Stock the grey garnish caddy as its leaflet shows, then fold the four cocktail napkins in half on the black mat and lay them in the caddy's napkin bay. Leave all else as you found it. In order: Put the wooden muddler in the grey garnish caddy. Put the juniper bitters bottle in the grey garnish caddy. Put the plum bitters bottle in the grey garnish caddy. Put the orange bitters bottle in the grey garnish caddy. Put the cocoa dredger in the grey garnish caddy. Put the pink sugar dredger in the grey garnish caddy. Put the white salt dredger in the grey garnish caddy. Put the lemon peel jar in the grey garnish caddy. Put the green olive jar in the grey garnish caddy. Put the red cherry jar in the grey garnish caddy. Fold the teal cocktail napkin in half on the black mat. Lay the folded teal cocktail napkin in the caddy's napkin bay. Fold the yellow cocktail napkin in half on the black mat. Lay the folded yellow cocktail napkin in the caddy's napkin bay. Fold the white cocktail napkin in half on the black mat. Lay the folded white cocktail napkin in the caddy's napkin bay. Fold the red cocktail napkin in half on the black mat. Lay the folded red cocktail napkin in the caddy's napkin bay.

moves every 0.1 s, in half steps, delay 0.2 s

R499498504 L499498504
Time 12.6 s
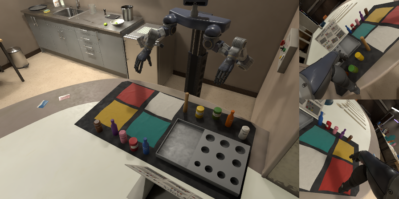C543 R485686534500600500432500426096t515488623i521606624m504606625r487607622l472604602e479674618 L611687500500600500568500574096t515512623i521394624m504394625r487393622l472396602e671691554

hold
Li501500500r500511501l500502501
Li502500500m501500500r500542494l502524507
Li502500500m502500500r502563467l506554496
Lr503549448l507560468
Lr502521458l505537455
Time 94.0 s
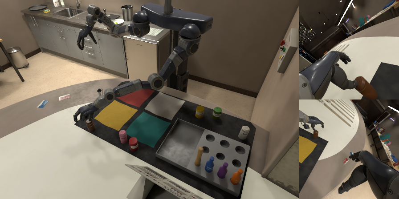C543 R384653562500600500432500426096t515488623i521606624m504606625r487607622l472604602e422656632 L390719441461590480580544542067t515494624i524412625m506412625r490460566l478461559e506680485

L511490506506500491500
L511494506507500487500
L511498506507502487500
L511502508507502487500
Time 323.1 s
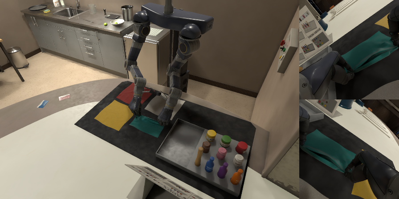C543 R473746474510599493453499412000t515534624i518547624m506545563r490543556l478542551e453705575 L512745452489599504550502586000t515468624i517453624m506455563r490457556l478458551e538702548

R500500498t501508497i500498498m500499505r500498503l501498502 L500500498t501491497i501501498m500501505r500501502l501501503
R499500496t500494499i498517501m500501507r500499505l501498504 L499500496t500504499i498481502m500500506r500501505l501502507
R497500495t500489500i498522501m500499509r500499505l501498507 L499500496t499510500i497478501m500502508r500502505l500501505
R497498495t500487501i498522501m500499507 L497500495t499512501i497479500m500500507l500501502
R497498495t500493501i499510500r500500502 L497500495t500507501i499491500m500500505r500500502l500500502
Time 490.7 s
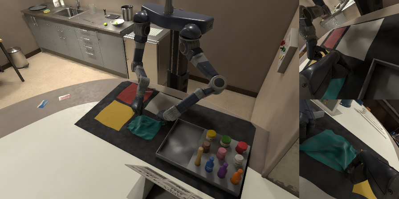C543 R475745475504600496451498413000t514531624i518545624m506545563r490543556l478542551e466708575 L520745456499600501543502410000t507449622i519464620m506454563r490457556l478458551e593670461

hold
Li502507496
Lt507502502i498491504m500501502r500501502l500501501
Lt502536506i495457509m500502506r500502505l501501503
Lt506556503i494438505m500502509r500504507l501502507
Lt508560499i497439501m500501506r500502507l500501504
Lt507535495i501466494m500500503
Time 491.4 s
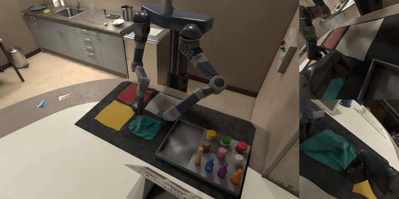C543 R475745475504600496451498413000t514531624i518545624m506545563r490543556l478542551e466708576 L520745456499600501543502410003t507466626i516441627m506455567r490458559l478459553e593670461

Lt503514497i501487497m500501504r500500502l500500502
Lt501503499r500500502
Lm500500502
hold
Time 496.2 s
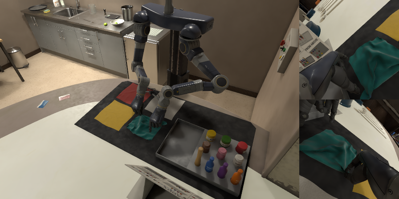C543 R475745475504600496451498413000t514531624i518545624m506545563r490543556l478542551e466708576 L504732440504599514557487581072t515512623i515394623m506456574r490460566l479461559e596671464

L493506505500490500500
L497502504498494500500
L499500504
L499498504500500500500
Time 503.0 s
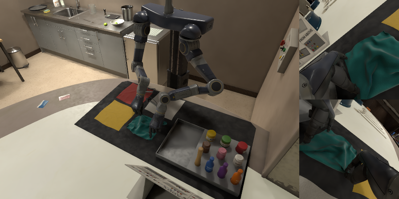C543 R475745475504600496451498413000t514531624i518545624m506545563r490543556l478542551e466709576 L502745440503599514548486586072t515512623i515394623m506456574r490460566l479461559e592679466

L502500490
L500498488
L501500486
L501500484
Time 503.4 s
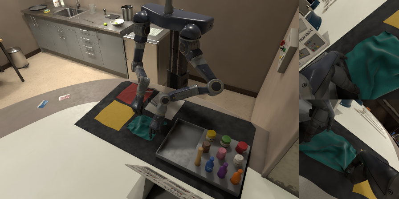C543 R475745475504600496451498413000t514531624i518545624m506545563r490543556l478542551e466709576 L503745439503599514548486586072t515512623i515394623m506456574r490460566l479461559e592679466

L501500484
L503502484
L503502482i500499500
L503502484
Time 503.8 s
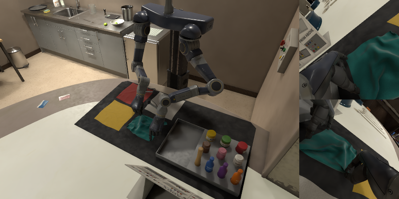C543 R475745475504600496451498413000t514531624i518545624m506545563r490543556l478542551e466709576 L503745434503599514549486586071t515512623i515396624m506456574r490460566l479461559e591678465

L500500488
L499500494
L501500496
R501500504
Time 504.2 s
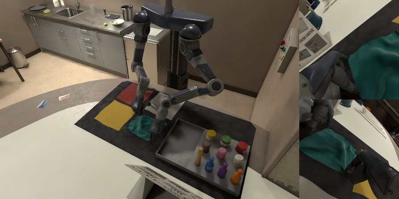C543 R475745475504600496451498413000t514531624i518545624m506545563r490543556l478542551e466709576 L503745431503599514548486586072t515512623i515395624m506456574r490460566l479461559e591677464

hold
hold
hold
Li499498499
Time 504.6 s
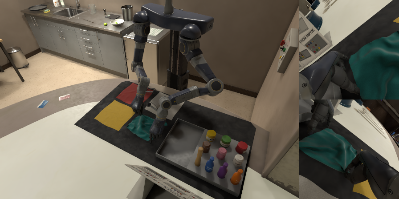C543 R476745475504600496451498413000t514531624i518545624m506545563r490543556l478542551e466709576 L503745430503599514548486586071t515512623i516395624m506456574r490460566l479461559e590677464

Rt502513497i501493497m500499502r500499502l501499501
Rt500483503i497529505m500499506r500498506l501498504
Rt501461500i497556501m500499510l500499505
Rt501459499i498552500m500500509r500499507l500499504
Rt501472496i500533495 Li500497499
Rr500499503l500500502
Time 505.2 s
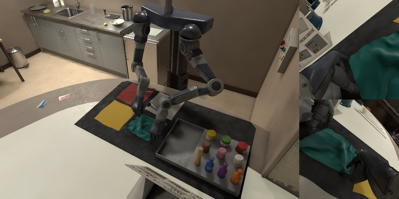C543 R476745475504600496451498413028t514516627i515573629m507544569r490541561l478540555e466709576 L503745430503599514548486586071t515512623i515396624m506456574r490460566l479461559e590677464

Rr500500502 Li499497499
Ri500501500l500500502 Li499497499
Rl501500501
hold
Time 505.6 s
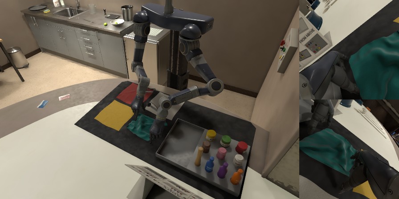C543 R476745475504600496451498413072t515488623i515606624m506544574r490540566l478540559e466709576 L503745430503599514548486586073t515512623i515393623m506456574r490460566l479461559e590677464

Rl501499501 Li500499500
hold
Li500501500
hold
Li501500500
hold
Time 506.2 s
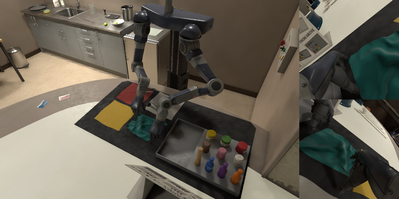C543 R476745475504600496451498413072t516487623i515606624m506544574r490540566l479539560e466709576 L503745430503599514548486586072t515512623i515394623m506456574r490460566l479461559e590677464

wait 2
Li500498499
hold
R500494502
R500488502
R500482502
R499478504 Li500497499
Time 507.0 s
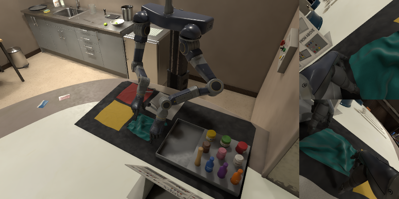C543 R476744475504600496451498413072t516487623i515606624m506544574r490540566l479539560e466709575 L503745430503599514548486586071t515512623i515395624m506456574r490460566l479461559e590677464

R499474504
R500472502
R496472497
R493474493 Li501499500
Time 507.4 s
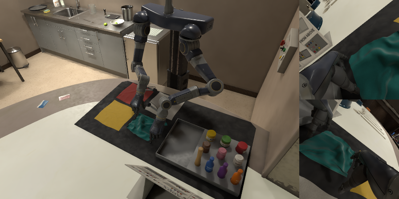C543 R475739475504600496451498413072t516487623i515606624m506544574r490540566l479539560e465708574 L503745430503599514548486586072t515512623i515393623m506456574r490460566l479461559e590677464

R486480487503498496500 L500500502i501500500
R483488483507494493500
R481494480507494493500
R482498478505496493500 Li500501500
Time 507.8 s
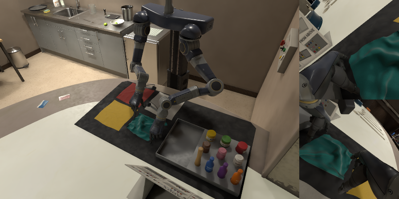C543 R474734472505600497452500412072t516487623i515606624m506544574r490540566l479539560e462706569 L503745430503599514548486586073t515512623i515393623m506456574r490460566l479461559e590677464

R482500478505496493500
R481502480505496495500
R481502480505498495500 Li500501501
R481502480505498495500
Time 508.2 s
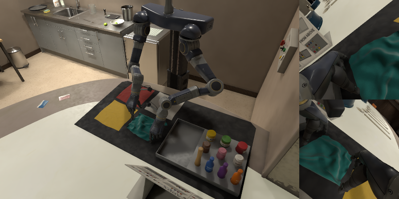C543 R470734467511599503455507411072t516487623i515606624m506544574r490540566l479539560e459703563 L503746430503599514548486587072t515512623i515393623m506456574r490460566l479461559e590677464

R483502483505496495500
R486504487503496494500 Li500502501
R493508493
R498510500500500500500
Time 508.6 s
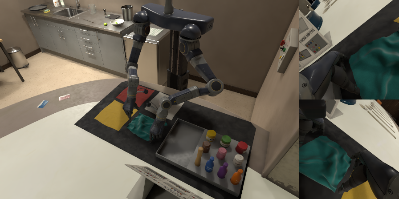C543 R466735463514599507458513410072t516487623i515606624m506544574r490540566l479539560e456700558 L503746430503599514548486586072t515512623i515394623m506456574r490460566l479461559e591677464

R501508504 Li501501500
R501506504 Li501501500
hold
hold
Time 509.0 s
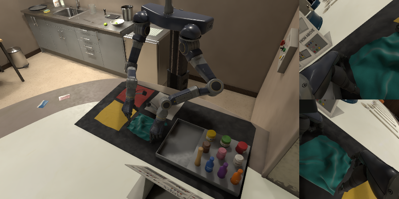C543 R466737462515599508458514410072t516487623i515606624m506544574r490540566l479539560e456700558 L503745430503599514548486586071t515512623i515395624m506456574r490460566l479461559e591677464

hold
Li500498499
hold
Li500497499
hold
Li500497499
hold
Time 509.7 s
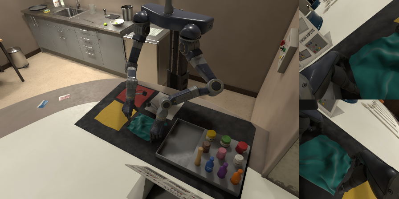C543 R466738462515599508458513410072t516487623i515606624m506544574r490540566l479539560e456700558 L503745430503599514548486587071t515512623i515395624m506456574r490460566l479461559e591677464

hold
R500502500 L500494502
R498504500498496498500 L500486502
R500506500496494497500 L500480502
R500508500496494497500 L499474504i500501500
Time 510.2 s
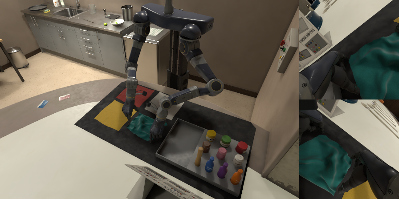C543 R466738462515599508459513410072t516487623i515606624m506544574r490540566l479539560e456700558 L503745430503599514548486586072t515512623i515393623m506456574r490460566l479461559e591677464

R500508500 L500476510500504502500
R500508502 L501480516501506504500
R502508502 L500488522503510505500
R502508502 L499494526503510507500
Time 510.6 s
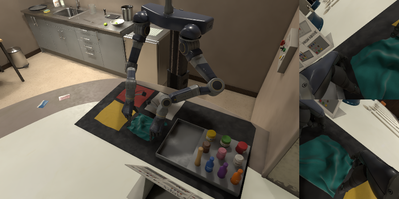C543 R465740461516598507462512408072t516487623i515606624m506544574r490540566l479539560e456701559 L503741431503599514549486586071t515512623i515397625m506456574r490460566l479461559e592676464

R499508504 L499500526503510507500
R499508504 L499504524505510507500
R499508504 L499510518
R500508502 L499516508e500502502
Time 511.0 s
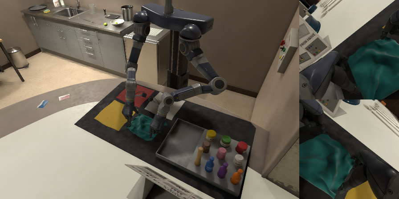C543 R466742461516598507462512408072t516487623i515606624m506544574r490540566l479539560e457701560 L503740436499599517557487581070t515512623i515398625m506456574r490460566l479461559e596675466

R500508502 L499518504
R500506502 L500514502500502500500
hold
L502500502
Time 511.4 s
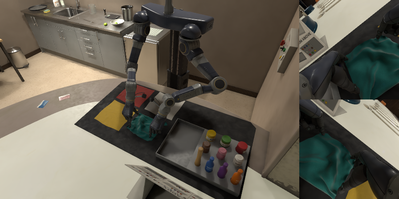C543 R466744461516598507462512408072t516487623i515606624m506544574r490540566l479539560e457701560 L503743437498598518558487580070t515512623i515398625m506456574r490460566l479461559e596676467

hold
hold
hold
hold
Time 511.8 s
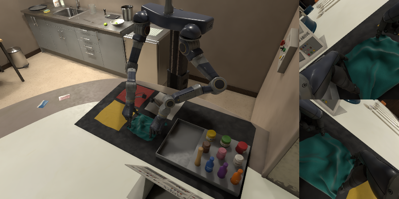C543 R466744461516598507462512408072t516487623i515606624m506544574r490540566l479539560e457701560 L503744437498598518559487580070t515512623i515398625m506456574r490460566l479461559e596676467

R499500504 L499500504
R499502504
L499500504
L500500502
R502500502 L500502502
R502502502
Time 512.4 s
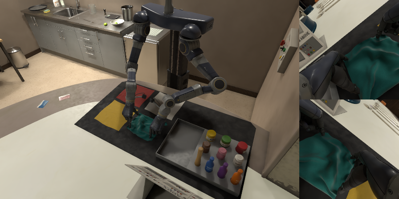C543 R465745461516598507462512408072t516487623i515606624m506544574r490540566l479539560e457701560 L503744437498598518559487580070t515512623i515398625m506456574r490460566l479461559e596676467

hold
hold
hold
hold
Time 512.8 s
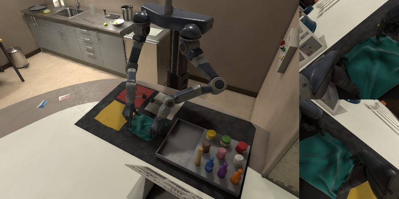C543 R466745461516598507462512408072t516487623i515606624m506544574r490540566l479539560e457701560 L503744437498598518559487580070t515512623i515398625m506456574r490460566l479461559e595676467

R498500502 L500500500
R496502497 L500500498
R493500495 L499500496
R491500492 L498500491
R490502488 L496500487
R488502486 L495500485
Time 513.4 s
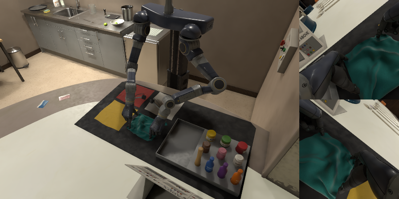C543 R464745460516598506462512408072t516487623i515604624m506544574r490540566l479539560e457700559 L503745436498598518559487580070t515512623i515398625m506456574r490460566l479461559e595676466

R485504483i500503499 L495500483
R483504481 L495502481i500495498
R483504481i500506498 L496504479i500494498
R485504481 L496504479
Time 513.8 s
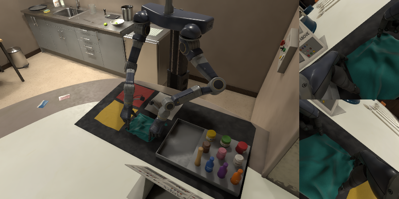C543 R462745456516599506462512408071t515487623i516602625m506544574r490540566l479539560e456699556 L502745432498598518559487580070t515512623i515399625m506456574r490460566l479461559e593676465

R483504481i500506498 L496504479i499492497
R483502481 L496504479i499493497
R485502481i499505498 L497502481i499494497
R488502486 L499502484
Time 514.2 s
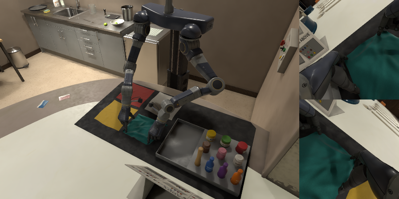C543 R459746452516599506462512408072t515487623i516605624m506544574r490540566l479539560e455696552 L501745428498598517559487580071t515512623i516396624m506456574r490460566l479461559e591675463

R490502488i499504498 L499504486i498493497
R490502490 L498504489i498493497
R491502494 L500502492
R494502497 L501502494
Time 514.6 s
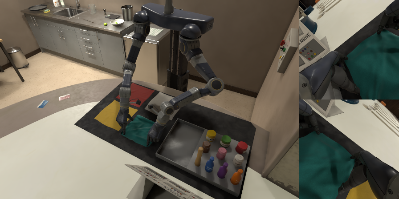C543 R457746448516599506462512408073t515487623i516606624m506544574r490540566l479539560e454693548 L500745424497598518559487579072t515512623i516395624m506456574r490460566l479461559e590674462

Ri498505498
Li498496498
Ri498506497 Li498497498
hold
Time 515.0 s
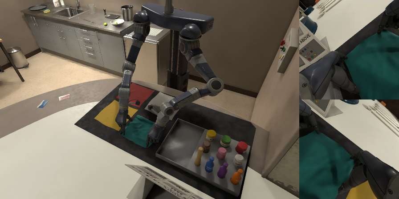C543 R456746447516599506462512408072t515487623i516605624m506544574r490540566l479539560e454693547 L499745423497598517559487579073t515512623i516393623m506456574r490460566l479461559e589674461

hold
R499500504 L502498500500498498500
R499496504i499504498 L504494501i497497498
R499490504 L502488500500498500500i498497498
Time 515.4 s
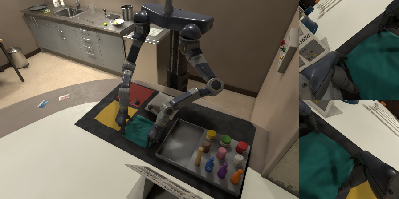C543 R456746447516599506462512408072t515487623i515606624m506544574r490540566l479539560e454693547 L499745423497598517559487579072t515512623i516394623m506456574r490460566l479461559e589674461

R500484502500502500500 L498484502498496502500
R500484500496504501500i500502499 L493486505496494501500i501498499
R502488500493508505500i501500500 L491492504493492503500i501499500
R504494501491508504500 L487494504491492504500i501499500
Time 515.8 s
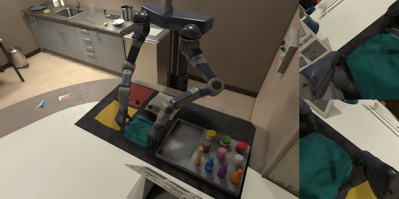C543 R456743446516599505461511409072t515487623i514605624m506544574r490540566l479539560e454693547 L499743423497599516557489581071t515512623i514395624m506456574r490460566l479461559e590674462

R504496499491508502500 L487496502491490506500
R502496498493508503500 L490496500493492505500
R502496498493506503500 L492496500495494503500
R502498500495504503500 L491498502495496503500
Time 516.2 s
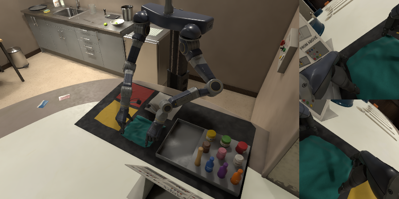C543 R456742446513599499455505411071t515487623i515603625m506544574r490540566l479539560e455694549 L497742422492599510552495585072t515512623i515395624m506456574r490460566l479461559e589677463

L493498503495496503500
R500498502498502502500
hold
R502498502
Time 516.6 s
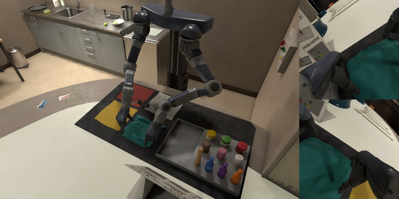C543 R457742445511599496453502412071t515487623i515603625m506544574r490540566l479539560e455695549 L495742422490599507550499587072t515512623i515395624m506456574r490460566l479461559e589680465

hold
hold
R497498506 L497498506
R492498509 L492498509 B500501502
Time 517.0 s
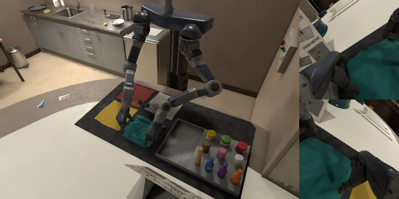C543 R457742445511599496452501412071t515487623i515603625m506544574r490540566l479539560e456695549 L495742422490599507550499587072t515512623i515395624m506456574r490460566l479461559e589680465

R487500514500502500500 L486498512500502500500 B500503505
R483498517500504500500 L479500512e484498489 B501505507
R476498520500504500500 L475500516500504500500 B501506509
R471500525500504500500 L468500518500506500500 B500508511
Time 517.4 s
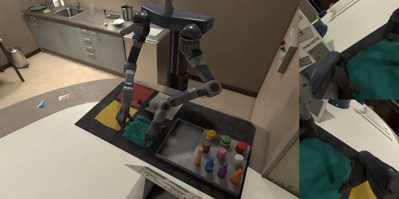C543 R456742445511599495452501412071t515487623i515602625m506544574r490540566l479539560e456696549 L495742422490599507549499587072t515512623i515395624m506456574r490460566l479461559e589680464

R466500530500506500500 L463498522500506500500 B500509513
R463498536500506500500 L458496527498506500500 B501510515
R458498539500506500500 L452498530498506500500 B501511517
R452500540500508500500 L445500530500506500500e458502484 B501512518
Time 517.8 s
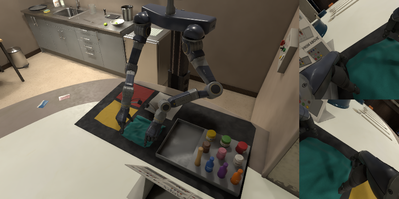C543 R456742445511599495452501412071t515487623i515602625m506544574r490540566l479539560e458699550 L495742422490599507550499587072t515512623i515395624m506456574r490460566l479461559e590681462

R449500541500508500500 L443498532500508500500e457500482 B501513519
R447500545500508500500 L441498534500508500500e452502485 B501514521
R444500549500508500500 L438498537500508500500e450504486 B501514522
R444498550500510500500 L436498537500510502500e448502486 B501515522
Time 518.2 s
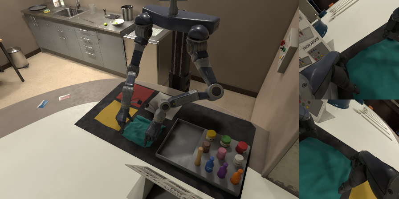C543 R456742445511599495452501412071t515487623i515602625m506544574r490540566l479539560e463702549 L495742422491599507549499587072t515512623i515395624m506456574r490460566l479461559e590682457

R441498552502510500500 L434498538500510502500e445502488 B501516523
R441498552502508500500 L433498540500510500500e443500487 B501516524
R441500552500508500500 L434498538500508500500e441500489 B501515524
R439500552500510500500 L432498538500508500500e441498489 B501515523
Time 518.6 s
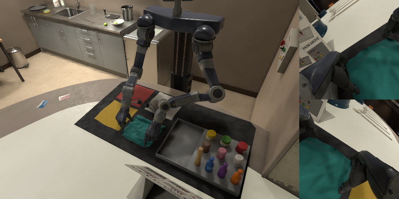C543 R456742445511599496452502412071t515487623i515602625m506544574r490540566l479539560e469705548 L495742422490599507550499587072t515512623i515395624m506456574r490460566l479461559e591682454

R440500550500510500500 L432498538498510500500e441498491 B501516523
R442500550500510500500 L434498538498510502500e442496493 B501516523
R446498549500508500500 L438498535500508502500e446496494 B501515522
R449498545500508500500 L443498534500508500500e446496496 B501514521
